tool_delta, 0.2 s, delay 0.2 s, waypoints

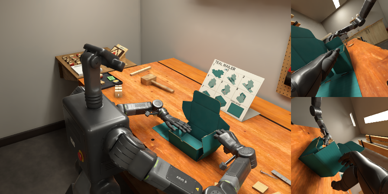R 371 822 1069, 7 71 70, -47 -59 65, 63, tips 15 8 125, 21 88 126, 4 86 125, -12 86 122, -27 88 109. L 170 922 1266, 26 83 -50, -59 55 59, 30, tips 57 -103 73, 27 -144 97, 4 -154 102, -18 -145 97, -39 -122 85. Base. Camera 934, 0 46 89, 100 0 0

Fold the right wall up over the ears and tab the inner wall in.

R519532538491500505501t500500500i500499500m500499500r500500500 L501504506499501499502t500501502i500501500m500501500r500500500l500501502 B500500500
